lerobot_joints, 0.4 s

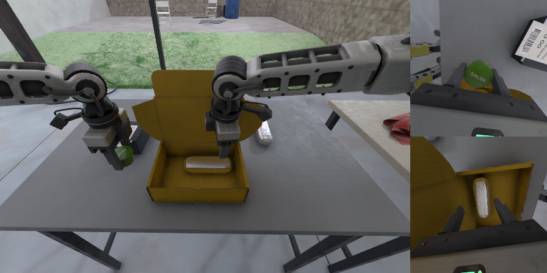R joints 103 22 -104 102 -92 76 -16, 454 -45 141, 21 0 -98, -97 -9 -21, 69. L joints 111 51 -117 111 -81 77 -35, 416 224 127, 0 0 -100, 100 -1 0, 55. Torso joints 404. Base. Head 0 42. Camera 124 1 464, 74 0 -67, 0 -100 0
{"right_j1.pos": 103.1, "right_j2.pos": 22.4, "right_j3.pos": -103.9, "right_j4.pos": 101.9, "right_j5.pos": -92.2, "right_j6.pos": 76.4, "right_j7.pos": -15.6, "right_grip.pos": 62, "left_j1.pos": 111.0, "left_j2.pos": 51.1, "left_j3.pos": -116.6, "left_j4.pos": 110.7, "left_j5.pos": -81.1, "left_j6.pos": 76.6, "left_j7.pos": -35.3, "left_grip.pos": 50, "t1.pos": 403.9, "forward.pos": 0.0, "left.pos": 0.0, "turn_left.pos": 0.0, "pan.pos": -0.1, "tilt.pos": 42.1}

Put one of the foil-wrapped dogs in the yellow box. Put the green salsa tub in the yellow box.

{"right_j1.pos": 109.4, "right_j2.pos": 44.3, "right_j3.pos": -102.8, "right_j4.pos": 116.1, "right_j5.pos": -88.5, "right_j6.pos": 81.0, "right_j7.pos": -44.9, "right_grip.pos": 66, "left_j1.pos": 107.6, "left_j2.pos": 32.0, "left_j3.pos": -113.4, "left_j4.pos": 103.8, "left_j5.pos": -78.3, "left_j6.pos": 73.4, "left_j7.pos": -23.7, "left_grip.pos": 47, "t1.pos": 404.2, "forward.pos": 0.2, "left.pos": -0.1, "turn_left.pos": 0.0, "pan.pos": -0.1, "tilt.pos": 42.1}
